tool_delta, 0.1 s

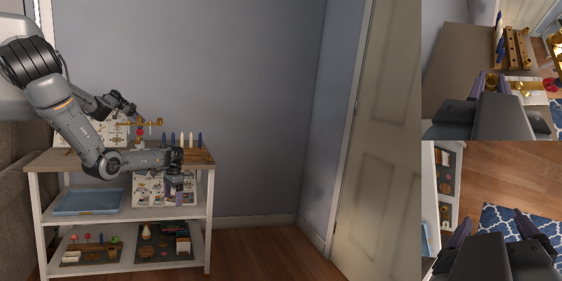R -141 555 1126, 0 100 0, 59 0 -81, 94. L -393 307 1618, 76 65 3, 3 0 -100, 30. Base. Camera 1225, 1 24 97, 100 -5 0

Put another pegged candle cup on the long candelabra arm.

R500500500 L512519492508500493487
